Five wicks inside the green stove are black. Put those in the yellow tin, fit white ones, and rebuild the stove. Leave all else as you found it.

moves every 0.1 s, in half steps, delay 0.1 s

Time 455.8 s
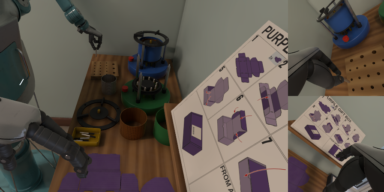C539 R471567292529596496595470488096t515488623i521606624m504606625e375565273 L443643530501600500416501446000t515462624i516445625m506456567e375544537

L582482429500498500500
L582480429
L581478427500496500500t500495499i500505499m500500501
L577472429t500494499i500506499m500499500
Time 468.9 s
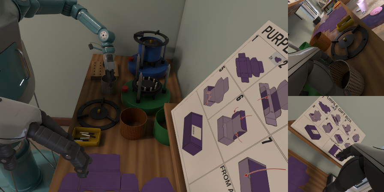C539 R471567292529596496595471488096t515488623i521606624m504606625e375565273 L469660475500600500466500594051t515498625i515408625m507456572e407587535

L502454499m500500497
L504426498500496500500t501478499m500500497
L510406498500490500500m500500497
L520398495500484500500
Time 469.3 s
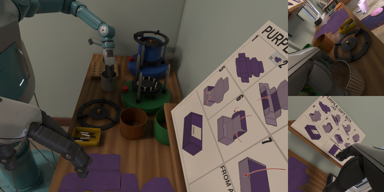C539 R471567292529596496595471488096t515488623i521606624m504606625e375565273 L469650475500600500465500594050t515498625i515409625m507456568e405584536

L531396490500478500500m500500497
L538398487500474500500
L542400485500470500500t500479500m500500497
L542400487500468500500
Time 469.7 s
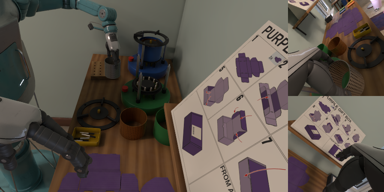C539 R471567292529596496595471488096t515488623i521606624m504606625e375565273 L475629473500600500452500588050t516497625i515408625m507456565e406579536

L544400486500468500500e540482482
L548402484500468500500m500499499e548478476
L556408483500466500500
L567420478500466500500
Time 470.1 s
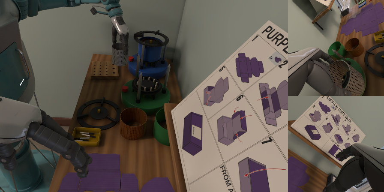C539 R471567292529596496595471488096t515488623i521606624m504606625e375565273 L483610471500600500435500576050t515498625i515408625m507456563e415576532

L580438474500468500500
L592460471500472500500
L598482470499474498500
L597502471501476497500
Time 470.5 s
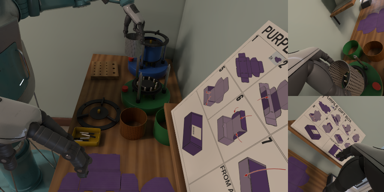C539 R471567292529596496595471488096t515488623i521606624m504606625e375565273 L501594465499600500417499556051t515498625i515408625m507455563e430573521

L579514475501482497500
L554516484501490497500e529494462
L532512492
L513506499500498500500
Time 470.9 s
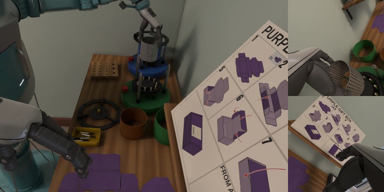C539 R471567292529596496595471488096t515488623i521606624m504606625e375566273 L517595460499600500411499545051t515498625i515408625m507455563e440572509

hold
hold
L500514500499500498500
L500532500
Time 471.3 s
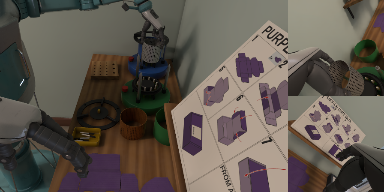C539 R471567292529596496595471488096t515488623i521606624m504606625e376566273 L519596460499600500410499544051t515498625i515408625m507455563e440571508

L500560500
L500586500
L498602501502500499500
L498606501
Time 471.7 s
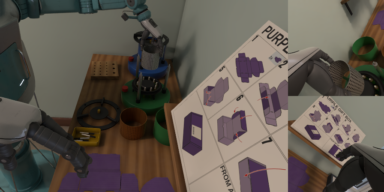C539 R471567292529596496595471488096t515488623i521606624m504606625e376566273 L519605460500600500410500544051t515498625i515408625m507455563e439577509

L497594499
L500576500e491524504
L500550500
L500532500
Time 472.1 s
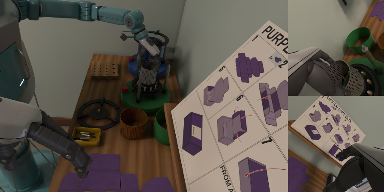C539 R471567292529596496595471488096t515488623i521606624m504606625e376566273 L518627460500600501410500544051t515498625i515408625m507455563e437585511

L500522500
L500518500
L500512500t499479499i502522500
hold
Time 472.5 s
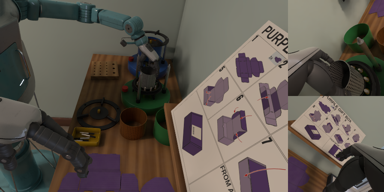C539 R471567292529596496595471488096t515488623i521606624m504606625e376566273 L518633460500600501410500544051t515498625i515408625m507455563e437587510

hold
hold
Lt501489500i500511500
Lt501500500i499500500
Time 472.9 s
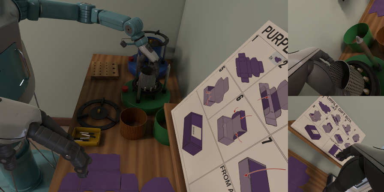C539 R471567292529596496595471488096t515488623i521606624m504606625e376566273 L518634460500600501410500544051t513498624i516409626m507455563e437587510

Lt501501500i500499500
Lt500501500i500498500
Lt500501500i501498500
Lt500502500i500498500
Lt501508500i500492500m500501504
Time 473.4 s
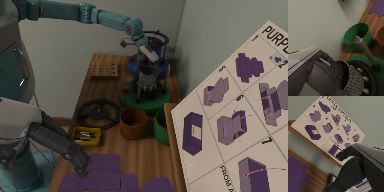C539 R471567292529596496595471488096t515488623i521606624m504606625e376566273 L518634460500600501410500544055t514500624i516405625m507455563e437587510

Lt501508500m500501506
Lm500500506
Lm499500506
Lm499500506
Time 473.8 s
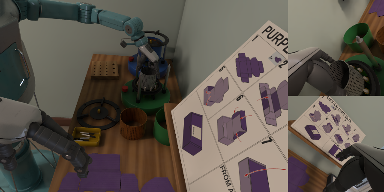C539 R471567292529596496595471488096t515488623i521606624m504606625e376566273 L518634460500600501410500544067t515509624i516398625m507456569e437587510

hold
hold
hold
L500492500
L500478500
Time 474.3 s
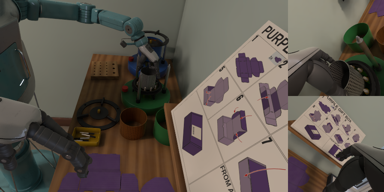C539 R471567292529596496595471488096t515488623i521606624m504606625e376566273 L518634460500600501410500544067t515509624i516398625m506456574e437587510

L498458496
L496438486500504500500
L491432467500506500500
L483442440500508500500
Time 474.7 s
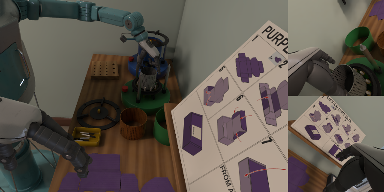C539 R471567292529596496595471488096t515488623i521606624m504606625e376566273 L518625459500600500411500545067t515509624i516398625m506456574e437584510

L478454420500510500500
L475460412500512500500
L474470411498512501500
L476480414498512501500e524486460
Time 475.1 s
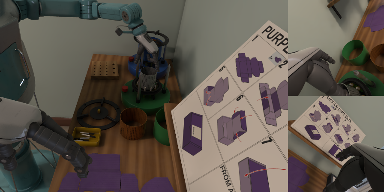C539 R471567292529596496595471488096t515488623i521606624m504606625e376566273 L514615443501600500414500551067t515509624i516398625m506456574e442581505

L479502422501512502500
L482534433500512500500
L483560440500512500500
L482572438498512501500
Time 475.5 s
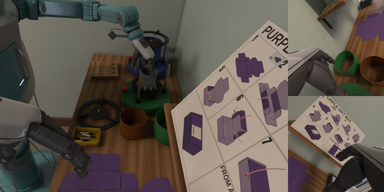C539 R471567292529596496595471488096t515488623i521606624m504606625e375565273 L510614428500600501418500557067t515509624i516398625m506456574e446581497

L482574438498512501500
L481574440500510500500
L485562449500508500500
L490544463
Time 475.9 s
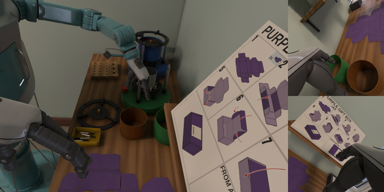C539 R471567292529596496595471488096t515488623i521606624m504606625e375566273 L505630414500600500424499565067t515509624i516398625m506456574e447589490

L495524480500502500500
L497510493500502500500
hold
hold
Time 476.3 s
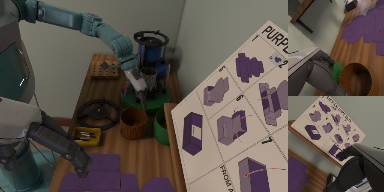C539 R471567292529596496595471488096t515488623i521606624m504606625e375566273 L504637409499600500426499567067t515509624i516398625m506456574e447592486

hold
Lt500501499i500498499m500500501
Lt501508497i501491496m500496512
Lt500517492i503481490m498473535
Lt499523487i505478486m498436538
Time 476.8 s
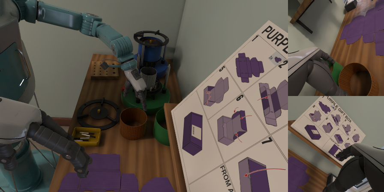C539 R471567292529596496595471488096t515488623i521606624m504606625e375566273 L504637409499600500426500567070t515510623i516395624m506456577e447592486

Lt499520485i505481486m499422520
Lt499512490i503489491m500444501
Lt501505494m501471492
Lm500489495
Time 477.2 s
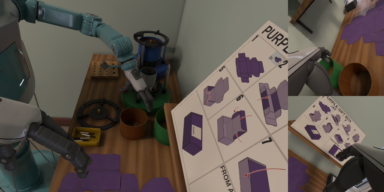C539 R471567292529596496595471488096t515488623i521606624m504606625e375566273 L504637409499600500426500567096t514534610i521373610m504388615e447592486

hold
L500508500t500496505i500506505m500504504
L500522496m500504504
L500546491t500496504m500505504
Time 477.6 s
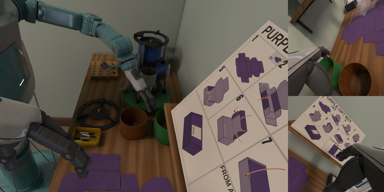C539 R471567292529596496595471488096t515488623i521606624m504606625e375566273 L504637409499600500426500567096t515536606i521370607m504370608e447592486

L499570487499500498500t500496501i500503501m500501500e494528487
L498580490t500486507i500510505m500505502e493530485
L498568492t500498501i500501501m500501500
L500550496t500491505i500507504m500504502
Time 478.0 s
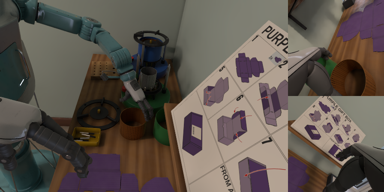C539 R471567292529596496595471488096t515488623i521606624m504606625e375565273 L504650407500600500426500567096t515528613i521379613m504376613e446597484

L499536498t501481508i499514505m500508503
L500522500t500506497i500495497m500498500
hold
Lt500514492i501488494
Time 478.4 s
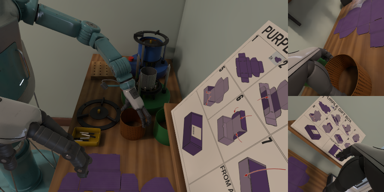C539 R471567292529596496595471488096t515488623i521606624m504606625e375565273 L504658406500600500426500567096t516519618i521386617m504382615e445601482

Lt500506496i500496498
Lt500501499
Li500501501
L500500500t500499501
Lt500496503i500506504m500505504
Lt500496503i500506504
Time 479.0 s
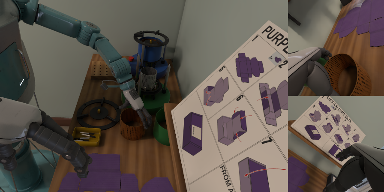C539 R471567292529596496595471488096t515488623i521606624m504606625e375565273 L504658406500600500426500567096t515531612i521376612m504376614e445601482

Lt500496503i500506504m500505504
Li500504503m500505503
Lt500498501i500504503m500505504
Lt500498501i500504503m500505503
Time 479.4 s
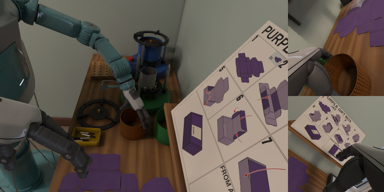C539 R471567292529596496595471488096t515488623i521606624m504606625e375565273 L504658406500600500426500567096t515527615i521382617m504381618e445601482

Lt500497502i500505503m500505503
Lt500496502i500500499m500506503
Lt500496503i500498499m500505503
Lt500496503m500505503
